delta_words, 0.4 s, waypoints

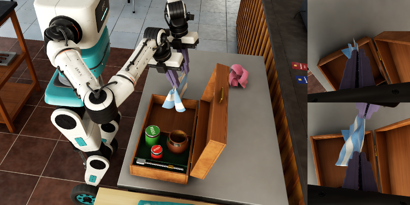R 89 775 913, 33 93 19, 87 -21 -45, 3. L 134 774 1000, 20 98 -8, 87 -21 -45, 2. Base. Camera 973, 0 69 72, 100 0 0

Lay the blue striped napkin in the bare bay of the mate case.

R right 16 down 18 near 70 tipnear 3 ccw 14 tipright 4 open 1 L left 4 down 19 near 57 tipnear 2 ccw 14 tipright 4 open 3 B500500500
